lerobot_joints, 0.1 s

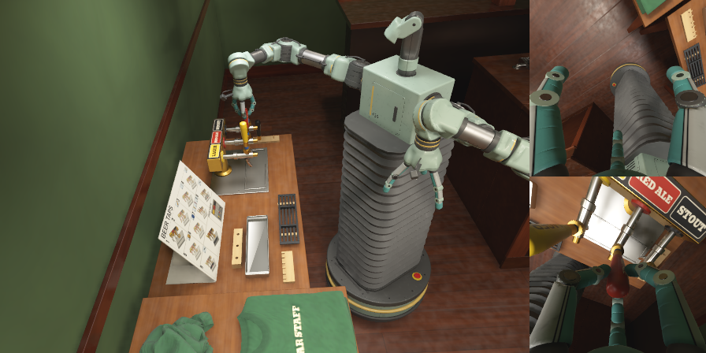R joints 107 72 -99 92 -126 120 -81, 449 -492 328, 0 -2 -100, -50 -87 1, 24, tips 0 -20 146, 18 10 146, -17 10 146. L joints 128 71 -95 121 -117 141 -33, 334 358 450, 0 0 -100, 84 -54 0, 142, tips 0 82 147, 71 -41 147, -71 -41 147. Torso joints 428. Base. Camera 1059 855 1204, -34 -68 -65, -86 51 -8
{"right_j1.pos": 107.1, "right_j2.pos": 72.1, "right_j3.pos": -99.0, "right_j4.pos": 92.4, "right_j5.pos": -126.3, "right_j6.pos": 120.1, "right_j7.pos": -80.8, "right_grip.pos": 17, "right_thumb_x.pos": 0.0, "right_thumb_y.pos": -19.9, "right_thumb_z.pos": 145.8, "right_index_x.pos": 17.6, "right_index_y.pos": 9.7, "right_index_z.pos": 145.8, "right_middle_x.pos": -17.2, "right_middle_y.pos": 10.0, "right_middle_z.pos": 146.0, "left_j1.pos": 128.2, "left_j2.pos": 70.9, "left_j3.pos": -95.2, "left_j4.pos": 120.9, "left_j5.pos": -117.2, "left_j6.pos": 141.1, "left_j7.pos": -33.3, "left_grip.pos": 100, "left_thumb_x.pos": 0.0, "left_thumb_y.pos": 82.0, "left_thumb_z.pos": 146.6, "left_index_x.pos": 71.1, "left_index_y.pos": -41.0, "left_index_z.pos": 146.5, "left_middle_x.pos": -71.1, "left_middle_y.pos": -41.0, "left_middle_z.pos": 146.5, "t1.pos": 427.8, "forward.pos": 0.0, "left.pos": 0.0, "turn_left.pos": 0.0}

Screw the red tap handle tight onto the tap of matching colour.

{"right_j1.pos": 103.6, "right_j2.pos": 72.1, "right_j3.pos": -94.2, "right_j4.pos": 92.2, "right_j5.pos": -128.7, "right_j6.pos": 122.4, "right_j7.pos": -45.6, "right_grip.pos": 6, "right_thumb_x.pos": 0.0, "right_thumb_y.pos": -8.3, "right_thumb_z.pos": 140.7, "right_index_x.pos": 1.7, "right_index_y.pos": 2.4, "right_index_z.pos": 137.8, "right_middle_x.pos": -1.7, "right_middle_y.pos": 0.3, "right_middle_z.pos": 137.6, "left_j1.pos": 128.2, "left_j2.pos": 70.9, "left_j3.pos": -95.2, "left_j4.pos": 120.9, "left_j5.pos": -117.2, "left_j6.pos": 141.1, "left_j7.pos": -33.3, "left_grip.pos": 100, "left_thumb_x.pos": 0.0, "left_thumb_y.pos": 82.0, "left_thumb_z.pos": 146.6, "left_index_x.pos": 71.1, "left_index_y.pos": -41.0, "left_index_z.pos": 146.5, "left_middle_x.pos": -71.1, "left_middle_y.pos": -41.0, "left_middle_z.pos": 146.5, "t1.pos": 427.8, "forward.pos": -0.1, "left.pos": 0.0, "turn_left.pos": 0.0}
